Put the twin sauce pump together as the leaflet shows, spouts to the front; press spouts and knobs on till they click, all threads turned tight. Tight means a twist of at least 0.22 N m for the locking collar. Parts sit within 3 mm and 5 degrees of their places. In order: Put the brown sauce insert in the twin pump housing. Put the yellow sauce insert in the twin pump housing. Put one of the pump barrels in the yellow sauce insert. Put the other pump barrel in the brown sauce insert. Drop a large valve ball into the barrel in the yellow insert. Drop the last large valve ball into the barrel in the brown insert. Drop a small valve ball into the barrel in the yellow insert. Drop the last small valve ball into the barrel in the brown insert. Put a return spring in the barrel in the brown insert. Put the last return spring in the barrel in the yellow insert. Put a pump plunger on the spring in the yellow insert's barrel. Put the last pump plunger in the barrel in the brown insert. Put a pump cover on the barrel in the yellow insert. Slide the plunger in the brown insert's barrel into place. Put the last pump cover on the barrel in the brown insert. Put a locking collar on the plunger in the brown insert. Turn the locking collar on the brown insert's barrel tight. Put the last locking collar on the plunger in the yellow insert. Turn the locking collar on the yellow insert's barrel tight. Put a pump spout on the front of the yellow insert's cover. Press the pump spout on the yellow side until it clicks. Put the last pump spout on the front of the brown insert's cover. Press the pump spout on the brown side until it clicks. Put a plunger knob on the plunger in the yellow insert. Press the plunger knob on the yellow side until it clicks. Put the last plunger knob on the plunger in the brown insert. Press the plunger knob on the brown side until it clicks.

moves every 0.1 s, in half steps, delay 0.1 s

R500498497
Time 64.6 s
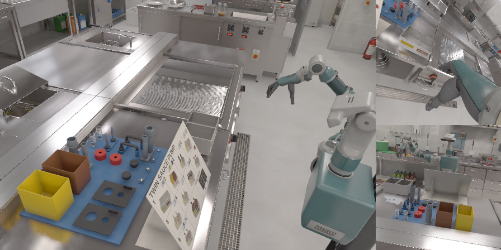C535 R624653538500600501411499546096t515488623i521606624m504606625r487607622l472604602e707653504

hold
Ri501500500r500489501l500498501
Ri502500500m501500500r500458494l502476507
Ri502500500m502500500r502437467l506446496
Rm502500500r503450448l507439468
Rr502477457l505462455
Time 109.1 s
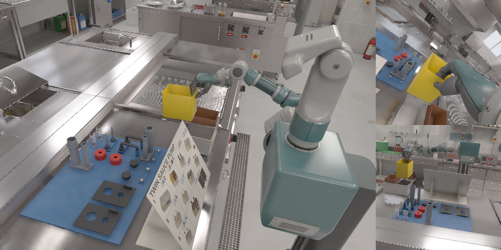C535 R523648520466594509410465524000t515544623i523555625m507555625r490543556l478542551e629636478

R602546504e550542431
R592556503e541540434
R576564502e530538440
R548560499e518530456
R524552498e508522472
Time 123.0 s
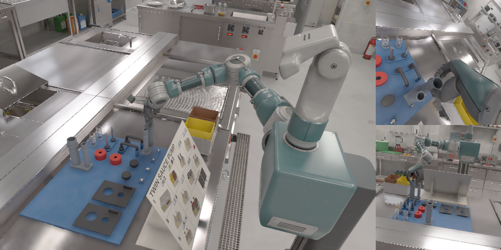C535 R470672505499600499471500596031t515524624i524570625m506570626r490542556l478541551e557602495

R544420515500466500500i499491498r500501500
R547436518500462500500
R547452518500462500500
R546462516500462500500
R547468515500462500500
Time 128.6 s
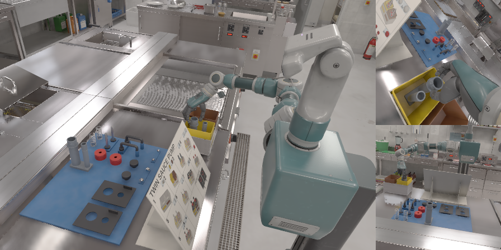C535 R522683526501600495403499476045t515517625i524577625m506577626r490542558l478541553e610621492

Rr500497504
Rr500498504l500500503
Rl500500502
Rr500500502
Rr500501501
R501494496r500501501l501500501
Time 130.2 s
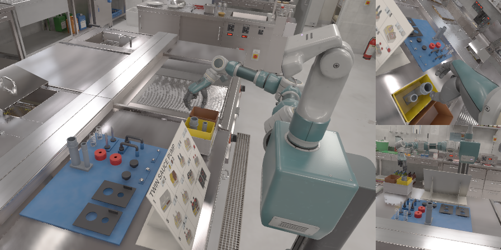C535 R522664526501600495403500476047t515516625i524577625m506578626r490540566l479539560e611620492

hold
hold
B500499504
B499495517
B499490535
B498485552
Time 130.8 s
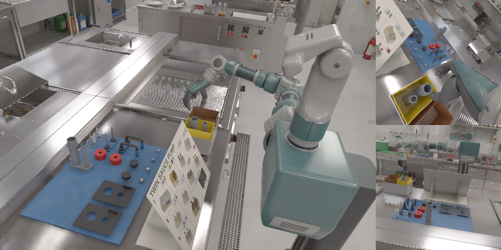C535 R518664525501600495404500473047t515516625i524577625m506578626r490540566l479539560e606620494

B498482563
B498479569
B498479570
B498481565
B499485554
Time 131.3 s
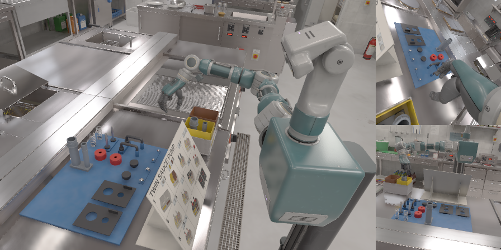C535 R490664517502600495411500454047t515516625i524577625m506578626r490540566l479539560e585620504

B499489539
B500494520
hold
hold
hold
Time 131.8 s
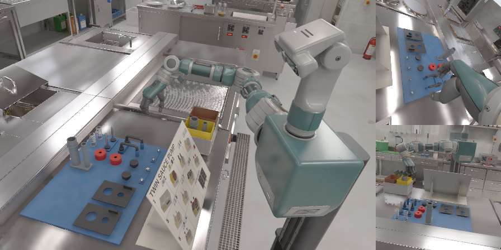C535 R474664509503600496417500444047t515516625i524577625m506578626r490540566l479539560e570620508

hold
hold
R481494490500506500500
R460490481501512501500
R433490469501520501500
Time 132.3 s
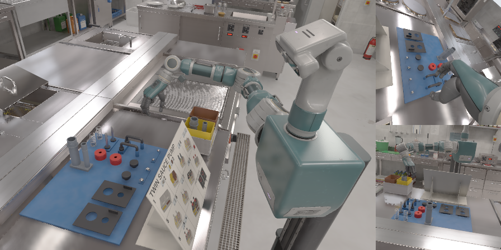C535 R474664509503600495416500445047t515516625i524577625m506578626r490540566l479539560e570620508

R414494459501528501500
R400498454501532501500
R396500452501532501500
R395500454504532501500
R396502455504532501500
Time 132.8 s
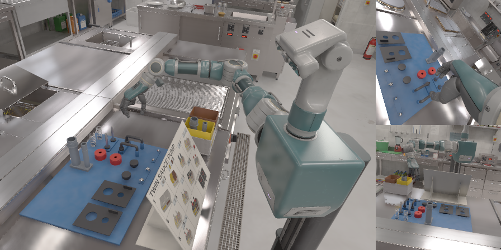C535 R452663500502600496406500466047t515516625i524577625m506578626r490540566l479539560e554611507

R397504454503534503500
R397506454501534501500
R396508452501532501500
R396510452504532501500e393478438
R399514452504532501500e390482427
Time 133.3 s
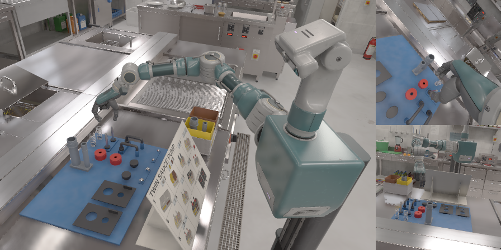C535 R424664489501600497400501494047t515516625i524577625m506578626r490540566l479539560e529603498

R399516455504532501500e393494415
R403524456503532503500e394514408
R412530459503530503500e407526404
R437536470501522501500
R463536481501514501500
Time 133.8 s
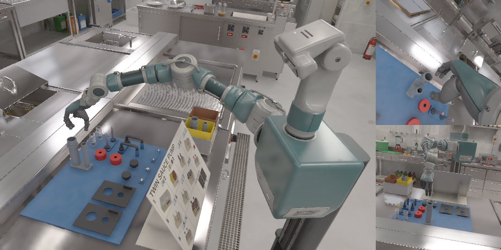C535 R398670478500600499402501521047t515516625i524577625m506578626r490540566l479539560e503602477

R486524492
R497508497
hold
hold
hold
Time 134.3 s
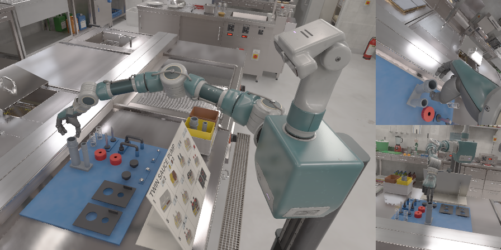C535 R393675477500600499404500527047t515516625i524577625m506578626r490540566l479539560e497607470

hold
hold
R507498498
hold
R507496498
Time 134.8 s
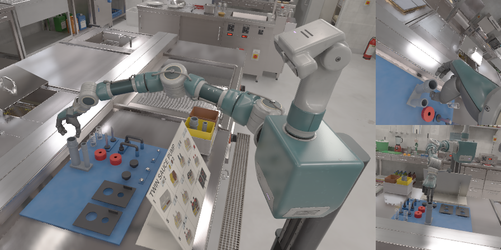C535 R393675477500600500404500527047t515516625i524577625m506578626r490540566l479539560e497607470

hold
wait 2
R503512497
R500526497
R501534496
R503530497
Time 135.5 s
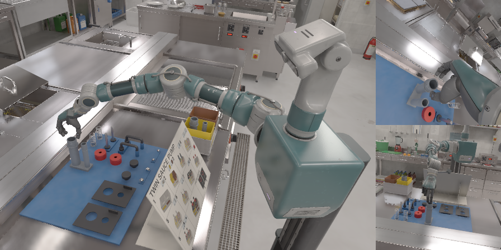C535 R392678477500600500404500527047t515516625i524577625m506578626r490540566l479539560e497609469

R506524497
R506518497
R506510497
hold
hold
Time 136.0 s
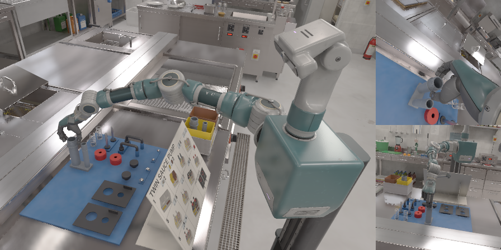C535 R392684477500600500404500527047t515516625i524577625m506578626r490540566l479539560e496613468

Rt500503500i500498500m500497500
Rt500505500i500495500m500494500
Rt500505500
Rt500505500i500496500m500494500
Rt500505500i500496501m500494500
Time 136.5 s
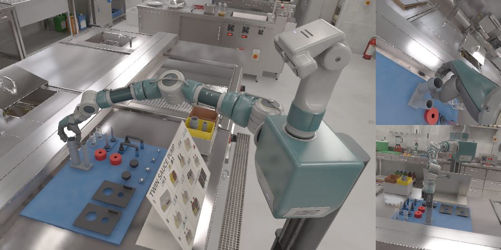C535 R392684477500600500404500527037t516520625i524573625m506573626r490540566l479539560e496613468

Ri500496500m500499499
Rt499500500i500495500
Rt500502499i500498499m500497499
Rt500510498i499495499m500492499r500500499l500500499
Rt501519495i499491498m500490497r500500497l500500497
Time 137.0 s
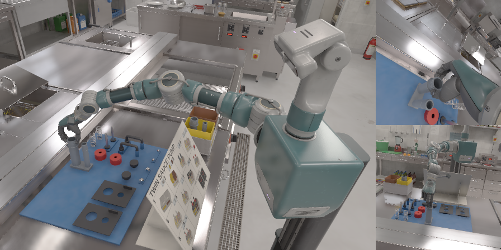C535 R392684477500600500404500527033t515522625i524569625m506571625r490540566l479539560e496613468

Rt502524493i498489497m499488496
Rr500500497l501500497
Rt502522494r500500497l501501498
Rl501501498
Rr500500497l500500498
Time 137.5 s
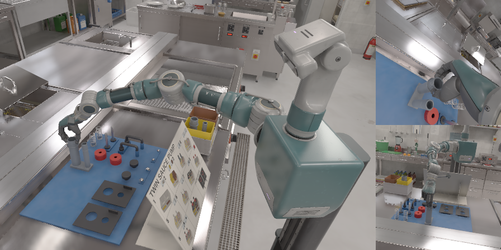C535 R392684477500600500404500527030t515524624i523568625m506569625r490540561l479540556e496613468

R506494497
R506476497r500501497l500500498
R506452497
R510420501e506460511
R517402511r500501498l500501498e513450518
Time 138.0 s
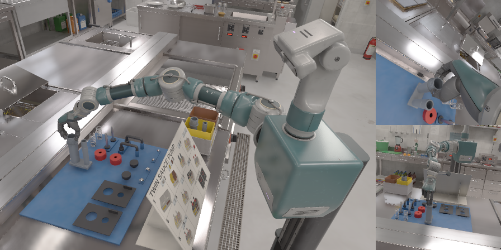C535 R392679477500600500404500527030t515524624i523568625m506569625r490541558l479540553e497610469

R534400531501500499500
R552416550
R566434567t501522494r499502499l500501499e562480565
R572446572
R578454572
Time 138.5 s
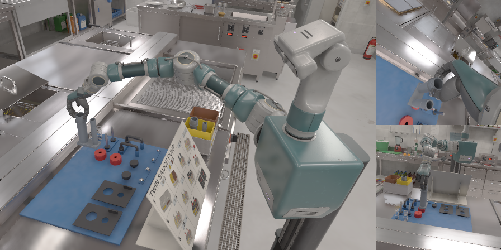C535 R403658489500600500404500527030t515524624i523568625m506569625r490542556l478542551e507598481

R580460569
R583466569
R586470569500502500500
R589474569
R590476568
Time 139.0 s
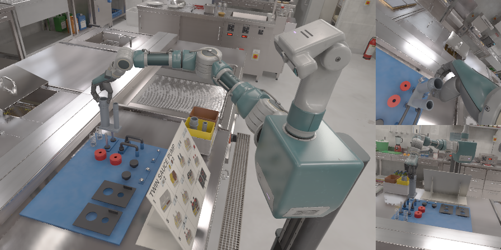C535 R423650507500600500404499528030t515524624i523568625m506569625r490543556l478542551e528599497

R593478565
R594482564
R596484559
R599484556
R600486555500502497500
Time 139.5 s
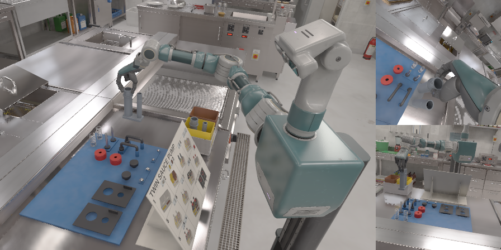C535 R446646524499600500404499528030t515524624i523568625m506569625r490543556l478542551e549607506

R601488554
R603490549e565552502
R604492545e564558498
R605494544e559556493
R607494542e556548491
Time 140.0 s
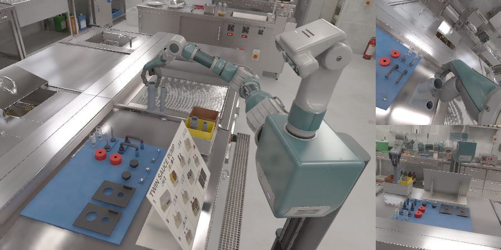C535 R475645539500600500404500528030t515524624i523568625m506569625r490543556l478542551e571623507

R607494539e554544488
R608496535e554540485
R608498532e551540482
R609500531501502499500
R609502528
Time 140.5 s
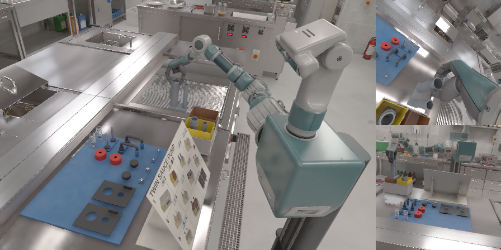C535 R502645549500600501404499529030t515524624i523568625m506569625r490543556l478542551e585634503

R611506524
R606510520e543528478
R598512517e536524480
R577516513i499491498m500488495e528520483
R552518506
